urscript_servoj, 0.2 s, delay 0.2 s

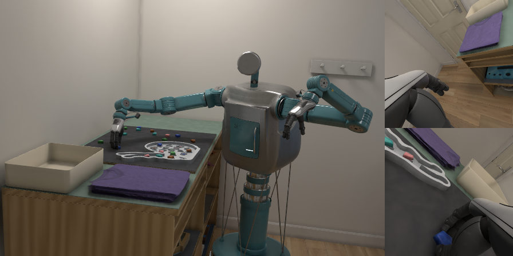R joints 78 46 -52 52 87 -66 -39, 662 -391 878, 1 0 -100, 81 58 1, 23, tips 15 28 124, 24 65 126, 6 66 125. L joints 115 104 -68 126 94 -87 23, 369 441 1080, 0 0 -100, -100 0 0, 96, tips 15 12 123, 21 -106 124, 4 -106 125. Torso joints 228. Base. Camera 1706 1303 1406, -66 -72 -21, -74 67 5
servoj([1.3678, 0.7942, -0.8996, 0.9162, 1.5177, -1.1605, -0.6847]) # right
rq_move(195) # right
set_thumb([0.015, 0.028, 0.124]) # right
set_index([0.024, 0.065, 0.126]) # right
set_middle([0.006, 0.066, 0.125]) # right
servoj([2.0103, 1.8102, -1.1788, 2.2015, 1.6449, -1.5140, 0.4080]) # left
rq_move(0) # left
set_thumb([0.015, 0.012, 0.123]) # left
set_index([0.021, -0.106, 0.124]) # left
set_middle([0.004, -0.106, 0.125]) # left
set_torso([0.228])
set_base([0.000, 0.000, 0.0000])

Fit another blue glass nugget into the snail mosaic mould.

servoj([1.4298, 0.8195, -0.9498, 0.9697, 1.5459, -1.2071, -0.6453]) # right
rq_move(237) # right
set_thumb([0.015, 0.034, 0.123]) # right
set_index([0.024, 0.063, 0.125]) # right
set_middle([0.006, 0.065, 0.125]) # right
servoj([2.0085, 1.8109, -1.1817, 2.2020, 1.6432, -1.5108, 0.4078]) # left
